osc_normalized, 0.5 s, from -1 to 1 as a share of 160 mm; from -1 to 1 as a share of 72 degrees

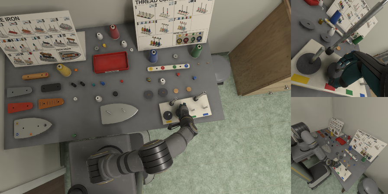R 247 -393 38, 0 1 -100, 95 -30 0, 45, tips 13 9 105, 18 67 105, 3 66 105. Base. Camera 152 -180 1095, 19 -3 -98, -15 -99 0

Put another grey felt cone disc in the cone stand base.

[0.003, -0.003, -0.027, 0.000, 0.000, 0.000, -0.27, -0.009, -0.118, 0.010, 0.008, 0.087, 0.010, -0.002, 0.054, 0.008, 0.000, 0.000, 0.000]
